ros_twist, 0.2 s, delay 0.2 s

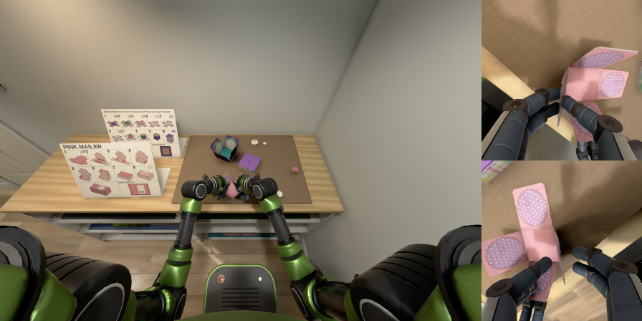R 485 -1 72, 18 18 -97, -69 -68 -26, 27, tips 0 -22 145, 12 23 146, -12 22 146. L 485 84 69, 19 -18 -97, 70 -66 26, 0, tips 0 7 145, 12 -7 146, -12 -7 146. Base. Head 0 52. Camera 108 0 807, 62 0 -79, 0 -100 0

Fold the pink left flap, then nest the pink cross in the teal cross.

right_twist: {linear: {x: 0.000, y: 0.000, z: 0.000}, angular: {x: 0.00, y: 0.00, z: 0.00}}
right_gripper: {position: 0.013}
right_thumb: {thumb_x: 0.000, thumb_y: 0.016, thumb_z: 0.000}
right_index: {index_x: 0.000, index_y: -0.011, index_z: 0.000}
right_middle: {middle_x: 0.000, middle_y: -0.021, middle_z: 0.000}
left_twist: {linear: {x: 0.000, y: 0.000, z: 0.000}, angular: {x: 0.00, y: 0.00, z: 0.00}}
left_gripper: {position: 0.000}
left_thumb: {thumb_x: 0.000, thumb_y: 0.000, thumb_z: 0.000}
left_index: {index_x: 0.000, index_y: 0.000, index_z: 0.000}
left_middle: {middle_x: 0.000, middle_y: 0.000, middle_z: 0.000}
cmd_vel: {linear: {x: 0.000, y: 0.000}, angular: {z: 0.00}}
head: {pan: 0.00, tilt: 0.00}
